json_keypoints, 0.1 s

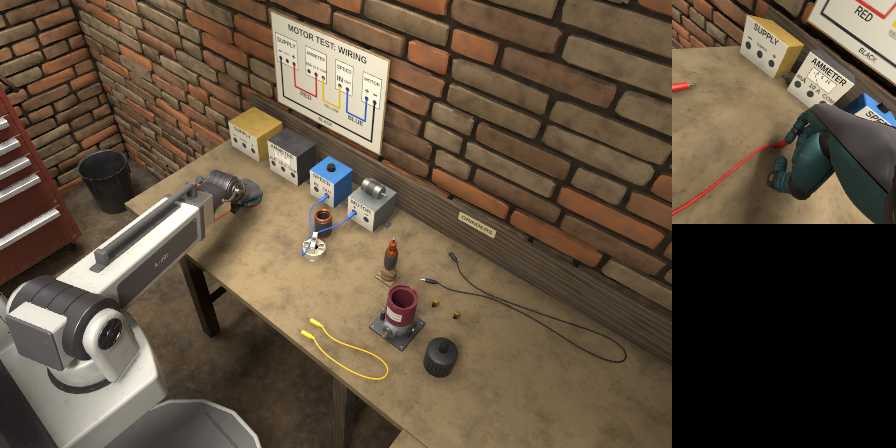R 610 268 886, -4 17 -99, 97 24 0, 7, tips 18 29 104, 18 66 105, 6 36 87, -8 32 78, -18 32 71. Base. Camera 23 -653 1957, 50 46 -74, 69 -73 1
{"arm": {"points": [614.8, 247.7, 1004.1, 597.0, 264.4, 885.8, 623.6, 271.1, 885.9], "thumb": [17.7, 28.7, 103.5], "index": [17.7, 66.3, 105.1], "middle": [6.5, 35.8, 86.6], "ring": [-8.5, 31.8, 78.2], "little": [-18.4, 32.1, 70.6]}, "base": [0.0, 0.0, 0.000]}

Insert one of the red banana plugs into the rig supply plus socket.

{"arm": {"points": [614.7, 244.8, 1004.8, 596.8, 261.7, 886.6, 623.7, 268.5, 886.7], "thumb": [17.6, 28.8, 103.5], "index": [16.9, 66.0, 105.0], "middle": [6.3, 35.8, 86.7], "ring": [-8.6, 31.7, 77.1], "little": [-17.7, 32.0, 70.6]}, "base": [0.1, 7.5, 0.000]}
